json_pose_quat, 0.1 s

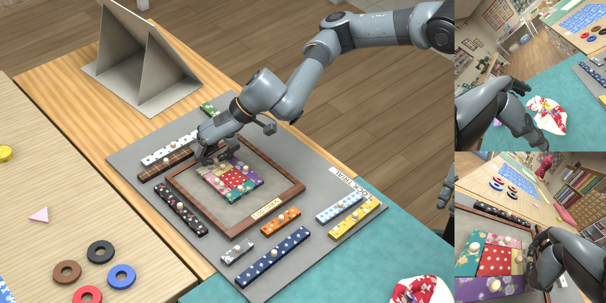R 511 -559 35, 5 -5 -100, 73 -68 6, 2, tips 17 32 107, 25 57 108, 6 45 64, -14 42 57. L 505 -30 287, 0 0 -100, -100 0 0, 96, tips 17 13 122, 29 -106 123, 6 -107 125, -18 -107 121. Camera 1352 80 1114, -58 -41 -70, -58 81 0
{"right": {"position": [0.511, -0.559, 0.035], "rotation": [0.030, 0.917, 0.398, 0.012], "gripper": 0.002, "thumb": [0.017, 0.032, 0.107], "index": [0.025, 0.057, 0.108], "middle": [0.006, 0.045, 0.064], "ring": [-0.014, 0.042, 0.057]}, "left": {"position": [0.505, -0.030, 0.287], "rotation": [0.000, -0.707, 0.707, 0.000], "gripper": 0.096, "thumb": [0.017, 0.013, 0.122], "index": [0.029, -0.106, 0.123], "middle": [0.006, -0.107, 0.125], "ring": [-0.018, -0.107, 0.121]}}

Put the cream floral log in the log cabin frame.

{"right": {"position": [0.511, -0.559, 0.036], "gripper": 0.004, "thumb": [0.017, 0.031, 0.107], "index": [0.025, 0.058, 0.109], "ring": [-0.014, 0.041, 0.057]}, "left": {"position": [0.505, -0.029, 0.287]}}
